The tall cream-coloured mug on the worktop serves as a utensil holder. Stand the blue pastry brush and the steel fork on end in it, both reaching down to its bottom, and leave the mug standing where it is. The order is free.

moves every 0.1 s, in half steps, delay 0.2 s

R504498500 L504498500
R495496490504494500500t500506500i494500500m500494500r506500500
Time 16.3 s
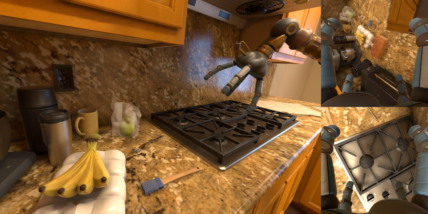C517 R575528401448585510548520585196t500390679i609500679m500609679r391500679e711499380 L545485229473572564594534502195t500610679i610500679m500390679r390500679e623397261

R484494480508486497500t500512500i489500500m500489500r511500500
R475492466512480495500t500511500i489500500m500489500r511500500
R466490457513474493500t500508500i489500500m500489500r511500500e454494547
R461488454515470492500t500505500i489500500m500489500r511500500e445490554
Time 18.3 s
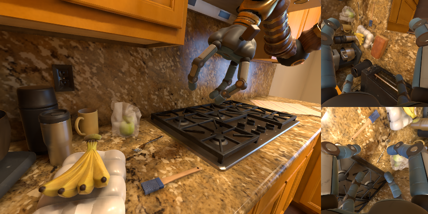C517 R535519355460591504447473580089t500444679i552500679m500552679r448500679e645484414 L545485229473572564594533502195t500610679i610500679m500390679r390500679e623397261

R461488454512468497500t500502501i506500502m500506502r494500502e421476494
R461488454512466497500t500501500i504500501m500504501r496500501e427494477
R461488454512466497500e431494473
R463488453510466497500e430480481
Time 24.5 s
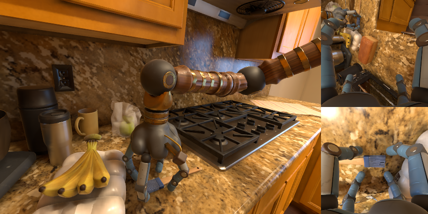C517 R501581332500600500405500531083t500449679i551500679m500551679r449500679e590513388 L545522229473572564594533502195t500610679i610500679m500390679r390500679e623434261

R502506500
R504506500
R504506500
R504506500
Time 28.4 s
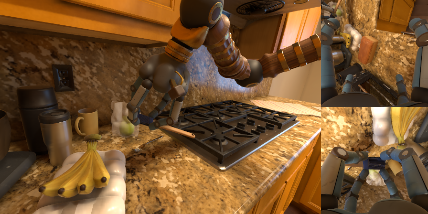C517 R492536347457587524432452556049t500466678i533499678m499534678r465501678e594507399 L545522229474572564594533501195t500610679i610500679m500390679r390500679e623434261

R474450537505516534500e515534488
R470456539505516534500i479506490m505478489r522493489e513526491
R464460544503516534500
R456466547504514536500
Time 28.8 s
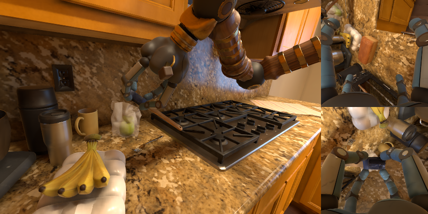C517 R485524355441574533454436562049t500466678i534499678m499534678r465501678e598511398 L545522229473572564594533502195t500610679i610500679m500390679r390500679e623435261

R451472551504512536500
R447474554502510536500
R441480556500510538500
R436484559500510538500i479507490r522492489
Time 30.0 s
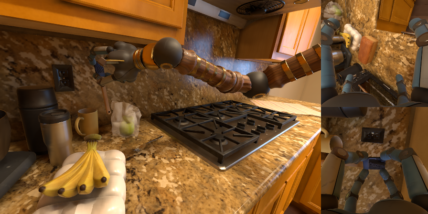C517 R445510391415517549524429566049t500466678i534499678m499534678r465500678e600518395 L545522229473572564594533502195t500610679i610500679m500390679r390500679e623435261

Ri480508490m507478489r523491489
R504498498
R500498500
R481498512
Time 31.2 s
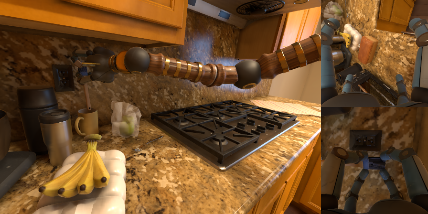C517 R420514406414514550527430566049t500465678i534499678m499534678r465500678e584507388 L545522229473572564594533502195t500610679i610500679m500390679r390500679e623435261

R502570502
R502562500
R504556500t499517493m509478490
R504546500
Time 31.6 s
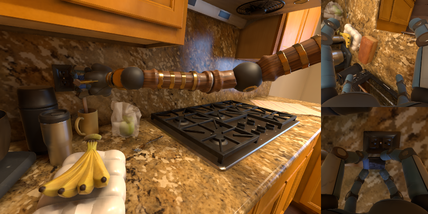C517 R419530407414514549526430567049t500465678i534499678m499534678r465500678e584511383 L545522229473572564594533502195t500610679i610500679m500390679r390500679e623434261

R504536498
R506520499
hold
hold
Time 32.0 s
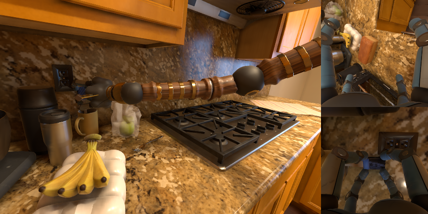C517 R418540407414514549526430566050t500465678i534499678m499534678r465500678e583513380 L545522229473572564594533502195t500610679i610500679m500390679r390500679e623435261

hold
Rt499517492i480509491m510478490r522489489
hold
R504494498
hold
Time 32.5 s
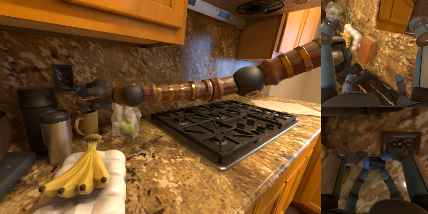C517 R419541407414514549526430567050t500465678i534499678m499534678r465500678e583513380 L545522229473572564594533502195t500610679i610500679m500390679r390500679e623435261

hold
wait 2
R506498497
R506500497
R504504500e487488491
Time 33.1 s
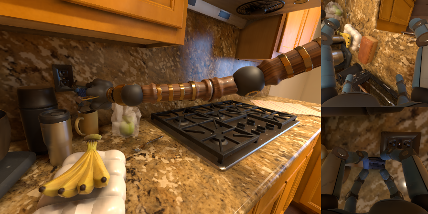C517 R419541407414514549526430567050t500465678i534499678m499534678r465500678e583513380 L545522229473572564594533502195t500610679i610500679m500390679r390500679e623435261

R504504500e485486493
R504504500e487488493
R506506499e485490493
R504496500t499517492i479509490m510478489r522487489e491496491
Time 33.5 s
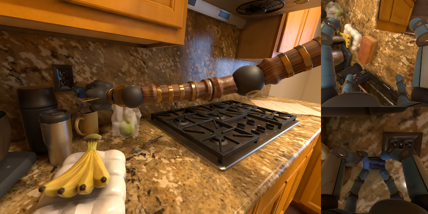C517 R419542407414514549526430566050t500465678i534499678m500534678r465500678e583512380 L545522229473572564594533502195t500610679i610500679m500390679r390500679e623434261

R504494500e491500489
hold
hold
hold
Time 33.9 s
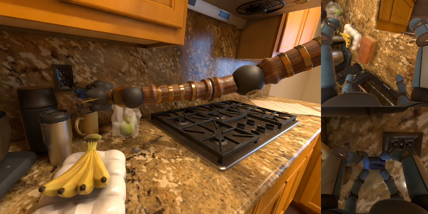C517 R419542407414514549526430567050t500465678i534499678m500534678r465500678e583512380 L545522229473572564594533502195t500610679i610500679m500390679r390500679e623435261

hold
Rt499514494i483504493m504482492r519493492
R504496502t500505498i493503498m503493498r507496498
Rt500499500i501500500m500501500r499500500
Rt500499500
Rt500499500i502501500m501501500r499499500
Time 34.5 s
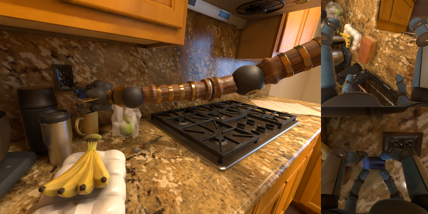C517 R419542407414514549526430567051t500464678i535499679m499535679r464500678e583512380 L545522229473572564594533502195t500610679i610500679m500390679r390500679e623434261

Rt500498500i502501500m501502500r498499500
Ri502501500
Rt500498499m502502499r498499499
Rr499499499
hold
Rr501500500
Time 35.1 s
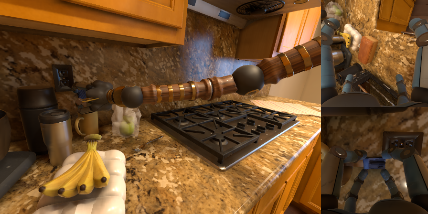C517 R419542407414514549526430567058t500461678i538499679m500538678r461500678e583512380 L545522229473572564594533502195t500610679i610500679m500390679r390500679e623434261

Rt500501500
Rt500500501i498501499m500498500
Rt500503499i493501497m500493498r506500498
Rt500506497i489501495m500489496r510500496
Rt500504499i491501497m500493498r506500498
Rt500501500i495501499m500497499r503500499
Rm501497499
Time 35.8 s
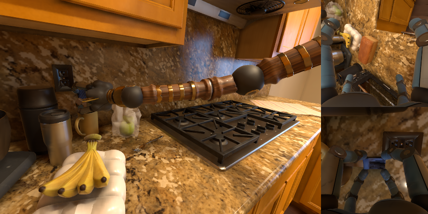C517 R419542407414514549526430567054t500463677i535499677m500536677r463500677e583512380 L545522229473572564594533502195t500610679i610500679m500390679r390500679e623434261

Rt500499500i497501499m501499499r501500500
Ri498501499m501500500r499500500
Rt500498501i499501500r498500501
Ri500501500m500501501
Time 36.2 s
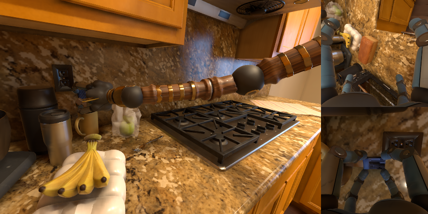C517 R419542407414514549526430566056t500462678i536499678m500537677r463500677e583512380 L545522229473572564594533502195t500610679i610500679m500390679r390500679e623434261

hold
Ri504501501m501503501r498500501
Ri505501501
hold
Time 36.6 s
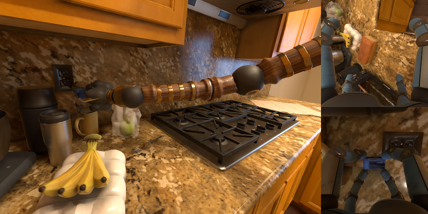C517 R419542407414514549526430567059t500460679i537500678m499539678r461500678e583512380 L545522229473572564594533502195t500610679i610500679m500390679r390500679e623434261

Ri502500500
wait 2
Ri499500500
R508494497
R525486485
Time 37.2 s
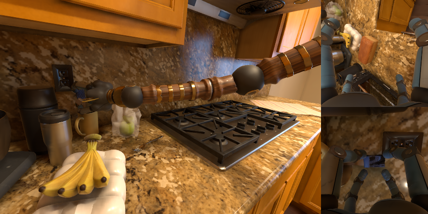C517 R419542407414514549526430567061t500460679i541500679m500540679r460500679e583512380 L545522229473572564594533502195t500610679i610500679m500390679r390500679e623434261

R544476474
R557468466
R565464463
R574464456500500502500
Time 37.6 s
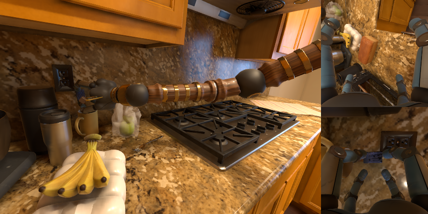C517 R427538402414515549526430567061t500460679i540500679m500541679r460500679e591517386 L545522229474572564594533501195t500610679i610500679m500390679r390500679e623434261

R582462454498502502500t500502500i498500500m500498500r502500500
R590462459486504501500t500504500i495500500m500495500r505500500
R593464467472504501500t500504500
R587472483460508502500i496500499m500496499r504500499
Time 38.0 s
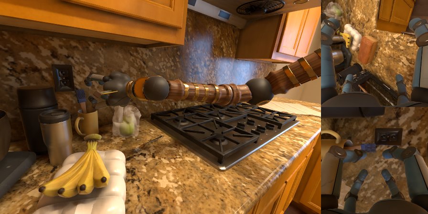C517 R444531393414517549527434570057t500462679i538500679m500539679r461500679e605526390 L545522229474572564594533501195t500610679i610500679m500390679r390500679e623435261

R578480496450512501500t500507498i489500496m500489496r511500496
R572484501446516499500t500501499i498500499m500498499r502500499
R571484503444518500500t500505498i492500497m500492497r508500497
R569486503446520499500t500497501i505500502m500504502r496500502
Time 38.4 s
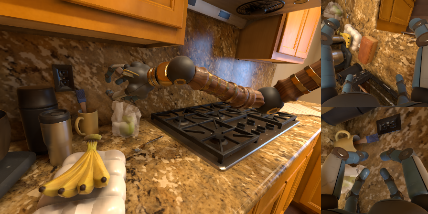C517 R462527391418534546533462587043t500468677i530500677m500530677r470500677e615533389 L545522229474572564594533501195t500610679i610500679m500390679r390500679e623435261

R571486503447522497500
R571488503447524497500t500497502
R571496503447528495500
R569508503449530495500
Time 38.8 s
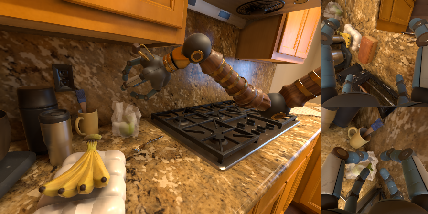C517 R477525392425553540546498589049t500465678i534500678m500534678r467500678e619538386 L545522229474572564594533501195t500610679i610500679m500390679r390500679e623435261

R569520503451532493500
R569530503453534493500e507508491
R569542503455534490500e516506500
R571554505455536490500e517514490
